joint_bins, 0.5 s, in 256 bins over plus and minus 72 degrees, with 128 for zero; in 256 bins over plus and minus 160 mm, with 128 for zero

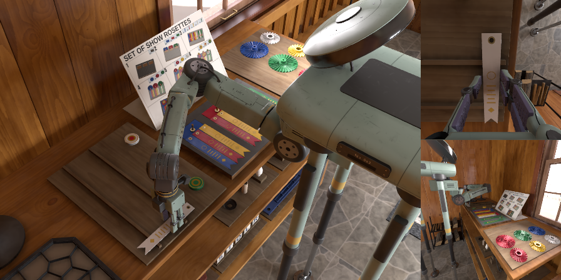R joints -5 105 -86 119 105 -87 34, 395 383 40, 0 0 -100, -100 0 0, 38. Torso joints 605. Base. Camera -161 848 1132, 45 -52 -72, -76 -65 0

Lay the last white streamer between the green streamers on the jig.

128 128 127 129 127 128 128 74 128 128 128 128
